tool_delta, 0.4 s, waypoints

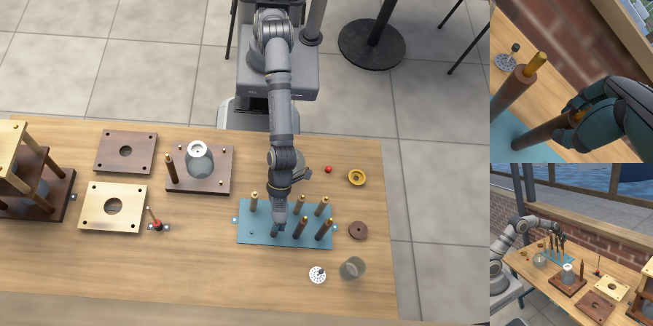R 123 1059 342, 0 100 0, -7 0 -100, 16, tips 13 25 104, 18 55 105, 3 53 105. Base. Camera 1206, 2 90 45, 100 -3 0

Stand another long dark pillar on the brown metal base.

R499499483500500500485t501515495i499489497m500494498
